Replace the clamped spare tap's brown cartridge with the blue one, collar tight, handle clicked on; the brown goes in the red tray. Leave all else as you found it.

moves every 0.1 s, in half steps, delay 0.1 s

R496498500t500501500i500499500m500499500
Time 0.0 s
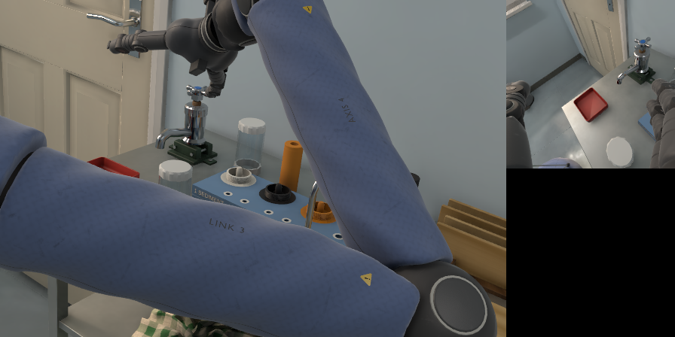C524 R474579525456552573589535529152t500408677i515590678m485590678e553592381

R499498516496506495500t500509500i500491500m500491500
R501498541486516489500t500512500i500488500m500488500
R499498551483520486500t500511499i500489499m500489499
R496498539487518486500t500508499i500490499m500490499
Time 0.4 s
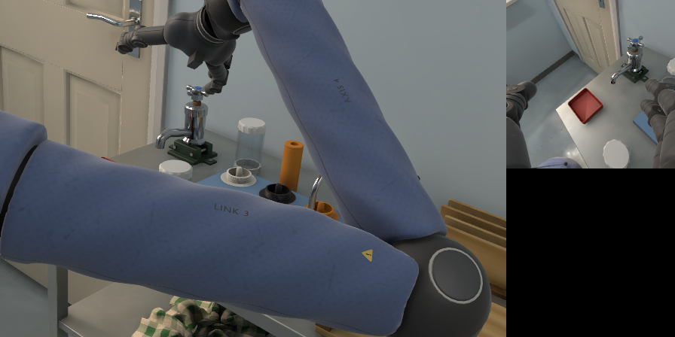C524 R475579531464558573592532521138t500419677i515579679m485579679e554589390

R498498525490518487500t500506500i500489500m500489500
R500496520490518487500t500506500i500488500m500488500
R499496522490518487500t500506500i500488500m500488500
R497498526490518487500t500507500i500488500m500488500e496446559
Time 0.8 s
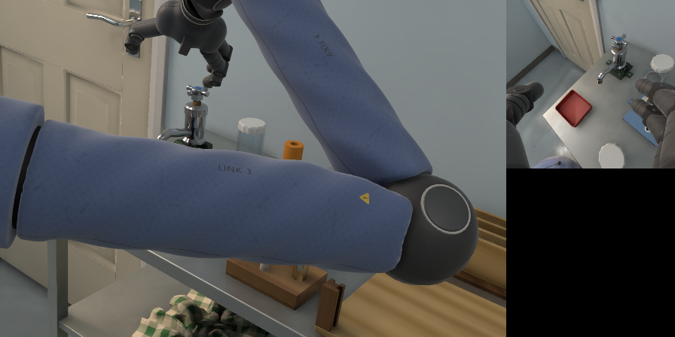C524 R476580537479566572597525506116t500427677i515566678m485566678e554581407

R495498527490518487500t500508500i500488500m500488500e499424545
R496496524490518487500t500509500i500488500m500488500e498406534
R497496521490516487500t500509500i500488500m500488500
R497498528491520491500t500509500i500488500m500488500e487392530
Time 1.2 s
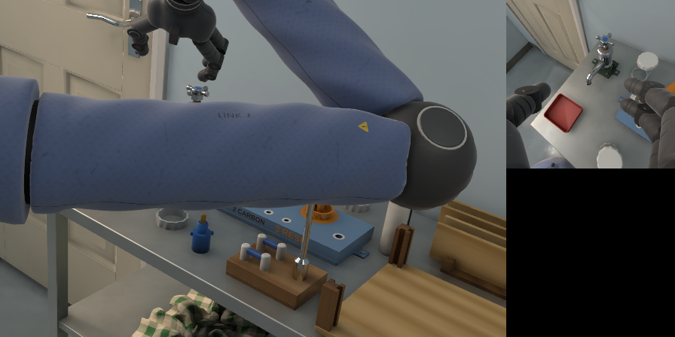C524 R477580542494573568598516491092t500437677i515551678m485551678e553564419

R500502542493530494500t500509500i500488500m500488500e481386540
R501500550496538495500t500510500i500495500m500495500e471382553
R500500553497538497500t500510500i500495500m500495500e460384560
R499502555496540500500t500512500i500496500m500496500e452382562
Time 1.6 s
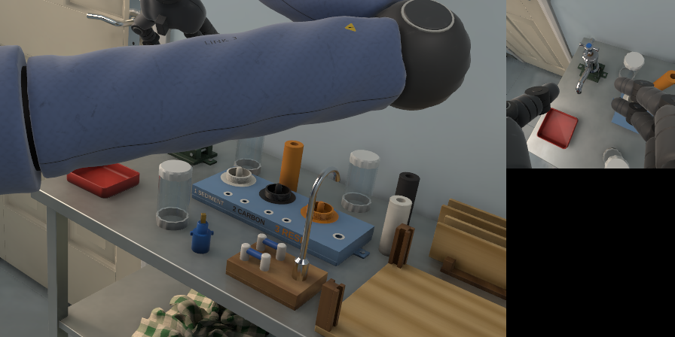C524 R478581552512576564594511468069t500449677i515540678m485540678e549539429

R505506577498552521500t500512500e445382556
R510512603502564543500t500507499i500493499m500493499e439386548
R515516603487564548500t500502500i500499500m500499500e427392560
R513514591469556547500t500502500i500501500m500501500e410402581
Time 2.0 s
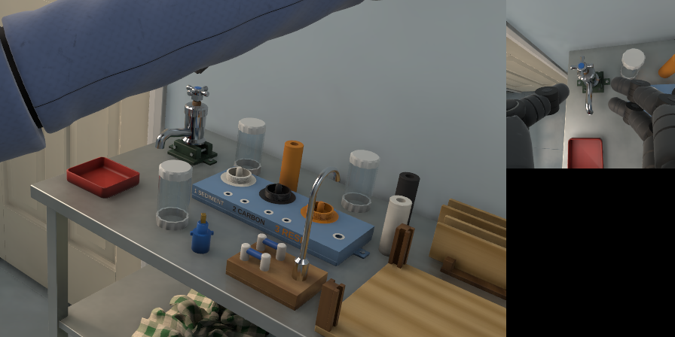C524 R481585570521582554569527433051t500461676i515534678m485534678e536513442

R509514582462548542500e408430591
R506518566463538530500e420476599
R505524553464530523500e431512604
R505530548465528520500e427524609
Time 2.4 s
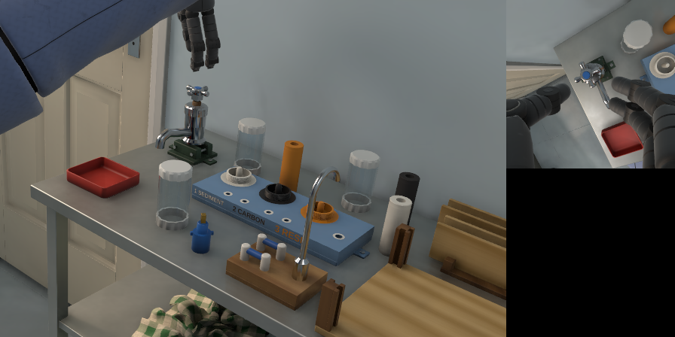C524 R484589585509597523535519408052t500462677i515536678m485536678e517497462

R501536541470526516500e420516599
R497542526476520511500e429510575
R499530512485512505500e452508549
R499512503e478506523
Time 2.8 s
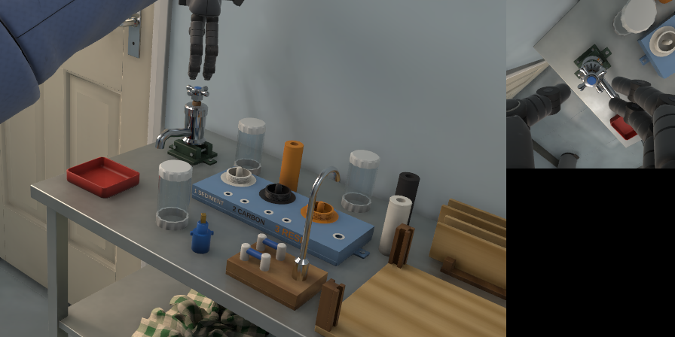C524 R484598593500600501517501401052t500462677i515536678m485536678e501500482

hold
hold
hold
hold
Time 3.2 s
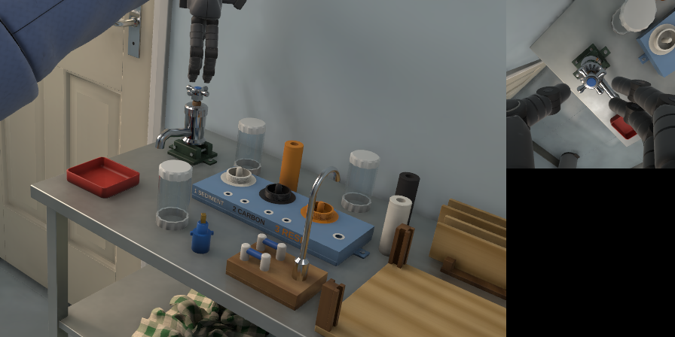C524 R485599593500600500516500401052t500462677i515536678m485536678e499500484

hold
R495496498
R495496498
R496496500
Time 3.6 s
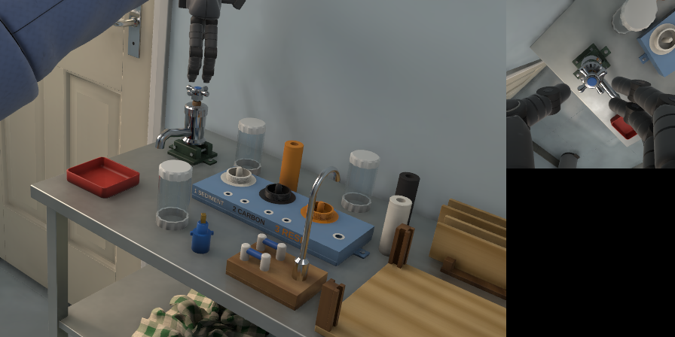C524 R484599593500600500516500401052t500462677i515536678m485536678e499500484

hold
hold
R499520494500504500500e503506501
R503542488500508500500e505504497
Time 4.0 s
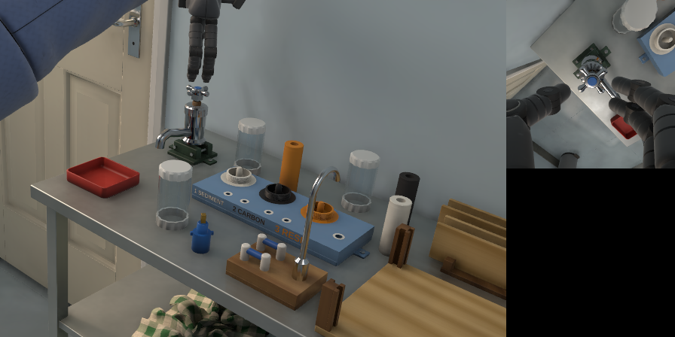C524 R484599593500600500516500401052t500462677i515536678m485536678e498500484

R502548490e502502499
R498540496e495502504
R496524500e496504506
hold
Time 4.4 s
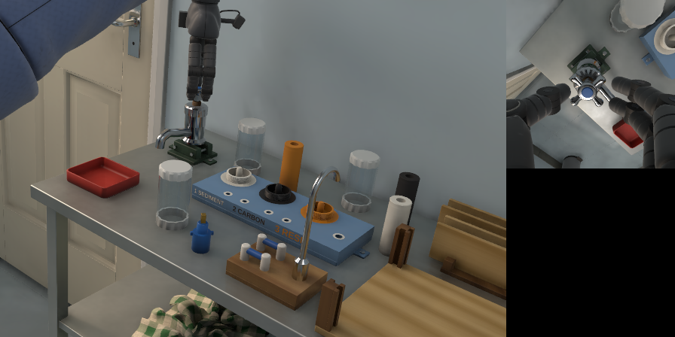C524 R485609591500600500513500401052t500462677i515536678m485536678e499499483

hold
hold
hold
hold
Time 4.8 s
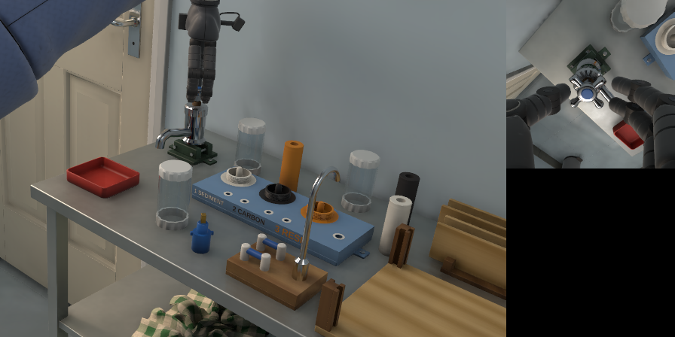C524 R485609591500600500513500401052t500462677i515536678m485536678e499499483

R497498499t500505500i500495500m500495500
hold
Rt500505500
R497498499t500505500i500495500m500495500
Rt500505500
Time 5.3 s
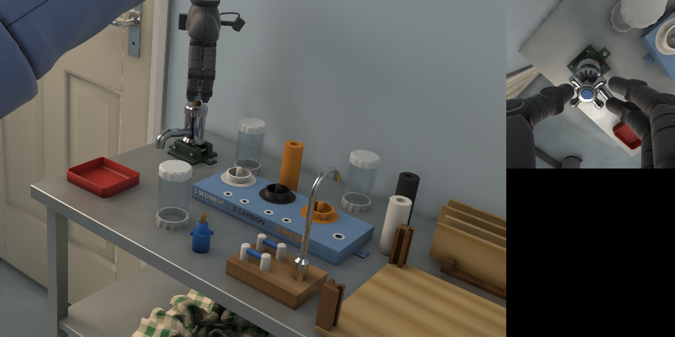C524 R485609591500600500513500401042t500467677i515532678m485532678e499499483

Rt500505500i500496500m500496500
Rt500505500i500496500m500495500
Rt500502500i500495500m500501500
Rt500512496i500491498m500491498
Rt500525489i500481493m500480493
Rt500535483i500473489m500472489
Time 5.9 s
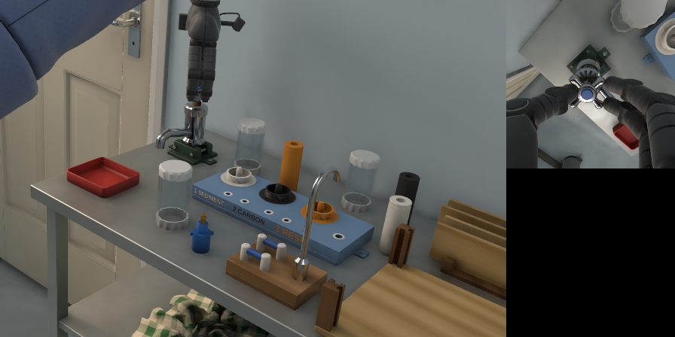C524 R485610591500600500513500401032t500473676i515527678m485527678e499499483

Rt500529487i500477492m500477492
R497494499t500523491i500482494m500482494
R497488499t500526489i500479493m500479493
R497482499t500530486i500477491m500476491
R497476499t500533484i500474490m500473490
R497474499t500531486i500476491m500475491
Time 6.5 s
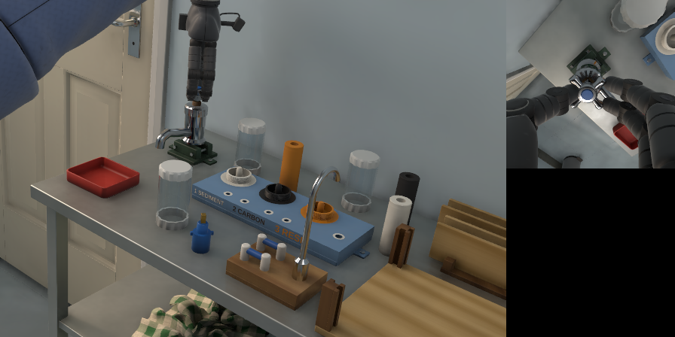C524 R485609591500600500513500401030t500474676i515526678m485527678e499499483

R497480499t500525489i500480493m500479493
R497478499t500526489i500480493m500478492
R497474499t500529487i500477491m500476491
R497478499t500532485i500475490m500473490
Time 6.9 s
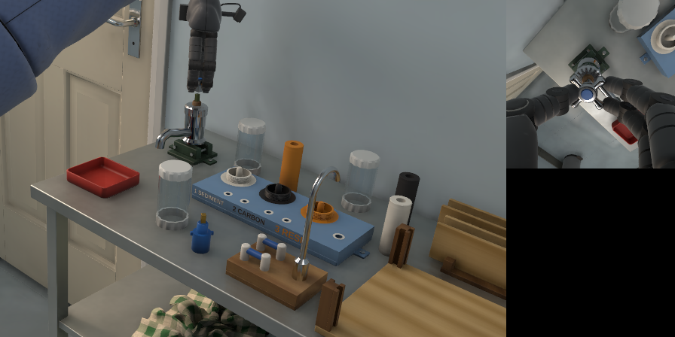C524 R485604591500600500513500401029t500475675i515526677m485527678e498496482

R497488499
hold
hold
R499504474500508500500t500528487i500479492m500476491
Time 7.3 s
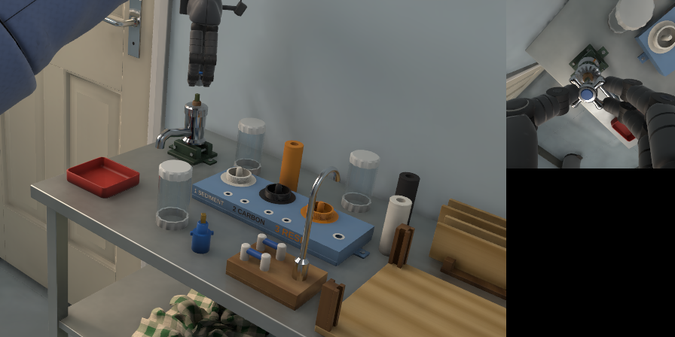C524 R485601591500600500513500401029t500475675i515525677m485527678e497495482

R503512444500520500500t500525490i500481494m500479493
R508528417500538500500t500523491i500483494m500481493
R507546406500556500500t500521492i500484495m500482494
R505570412500568500500t500520492i500485495m500483494e576550450
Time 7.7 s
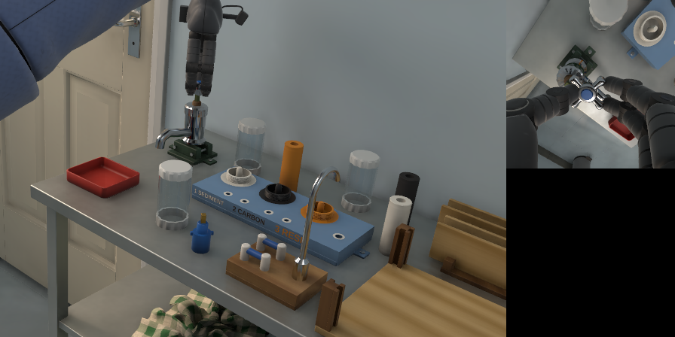C524 R486605581500600500497500400029t500474676i515526677m485527678e507497474

R504588428498570501500t500519493i500486496m500484495
R501604453498562501500
R500608476497550499500t500518494i500487496m500485495
R498594490499530498500
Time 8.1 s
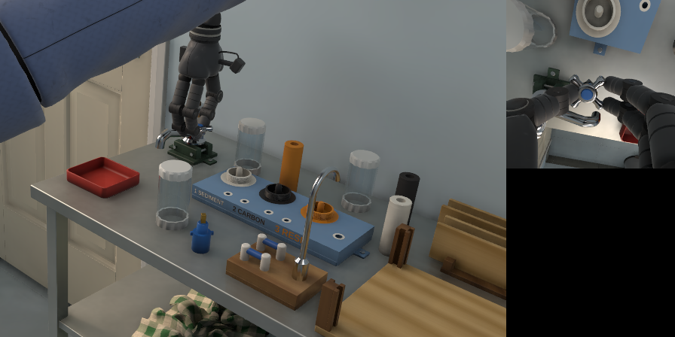C524 R488624565500600500450500413030t500474676i515526677m485527678e522509465

R497570497500510500500e510544513
R497542497t500518494
R497522497
R497506499m500486496
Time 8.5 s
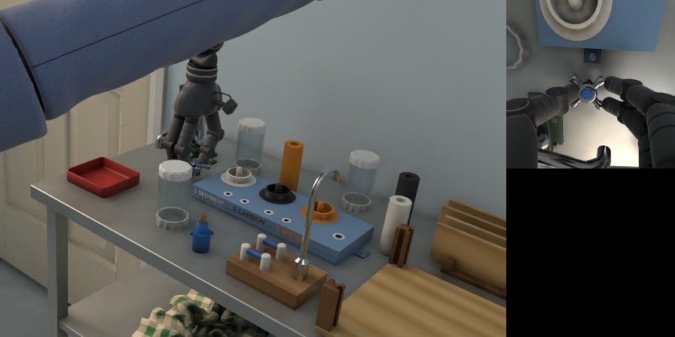C524 R488641564500600499439500421030t500474676i515526677m485527677e524519468

R500500500t500512496i500492497m500490497
hold
Ri500492498
Rt500509497i500494498m500493498
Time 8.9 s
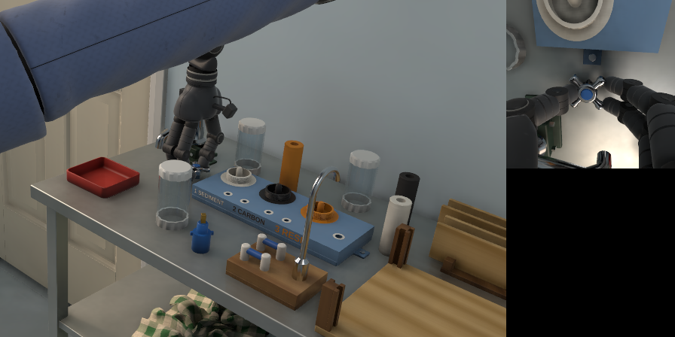C524 R488642564500600500439500421031t500474676i515526677m485527677e525520468

Rt500503499i500498499m500497499
Rt500499500i500501500m500501500
Rt500498500i500502500m500502500
Rt500497500i500503500m500503500
Rt500496500i500504500m500504500
Rt500489500i500510500m500510500
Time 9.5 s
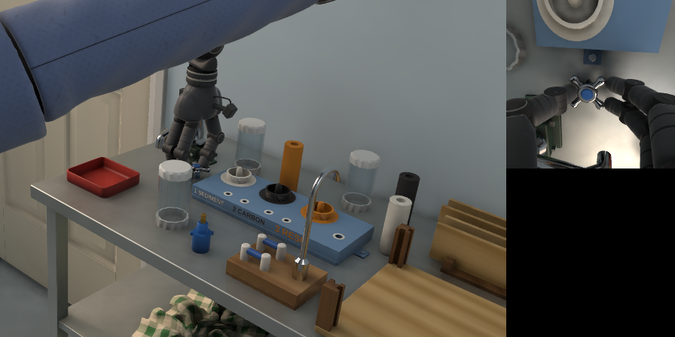C524 R488642564500600500439500421036t500471676i515529677m485530678e525520468

hold
Rt500493500m500505500
hold
R497492499
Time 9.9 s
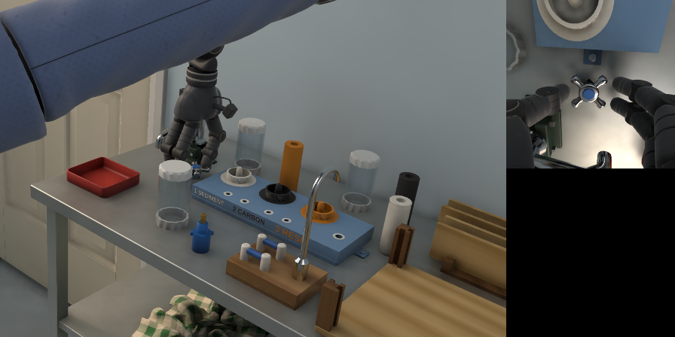C524 R488642564500600500439500421055t500461676i515538677m485539678e525520468

R497470499500504500500
R496446500500514500500
R497428503500548500500
R498422505500582500500i500500501e497484495
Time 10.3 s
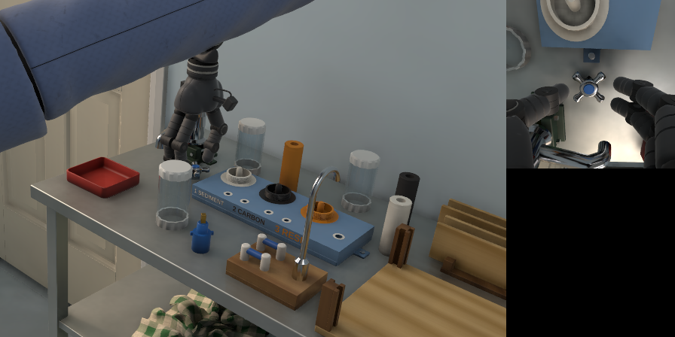C524 R488637564500600500435500424056t500460676i515539677m485539678e524518466

R497430508500596500500e496490500
R494440511500600500500e494498507
R494448516498600501500e492504512
R495452518498600501500e490504516
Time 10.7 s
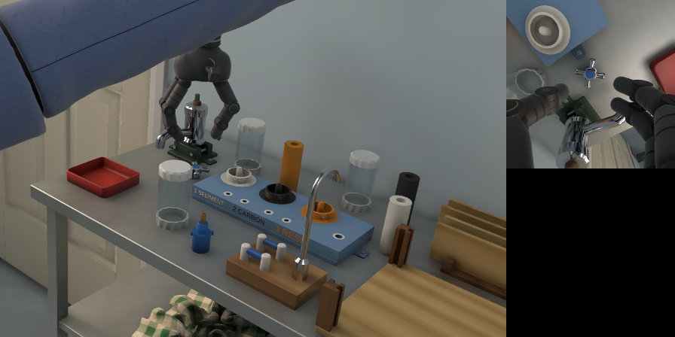C524 R488622565500600500402500481056t500460676i515539678m485539678e524515465

R495458518499598498500e483490516
R496460520499594498500e478476515
R493460523500592500500e478484519
R494464525500592500500e473478519
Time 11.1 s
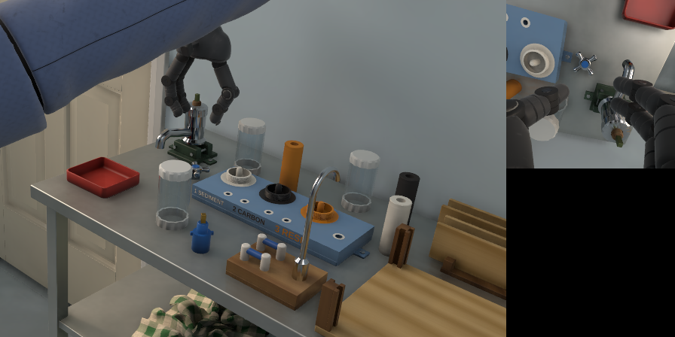C524 R487613570500600500415500552056t500460676i515539678m485539678e521512467

R495468527500592500500e472480522
R494468529500590500500e479496525
R493470532500590500500e472490526
R494472536500590500500e462478528
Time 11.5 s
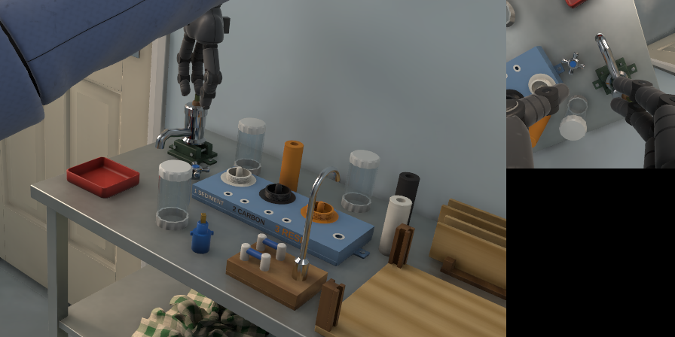C524 R486605576499600500468500595056t500460676i515539678m485539678e516508472

R492470541500590500500e455474532
R490474546500590500500e447472538
R488480556501586497500e433466542
R490502549501570497500e438472537
